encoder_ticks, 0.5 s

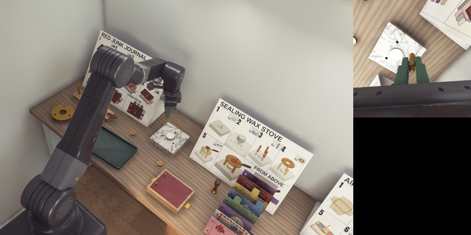R joints -10 54 61 0 65 57, 687 43 139, 0 1 -100, 74 67 0, 12. Torso joints 493. Base. Camera -161 -518 1218, 58 35 -73, 62 -77 12
1938,2667,2743,2053,2783,2700,12,493,0,0,2048

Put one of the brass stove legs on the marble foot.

1988,2726,2719,2050,2747,2650,0,493,0,0,2048
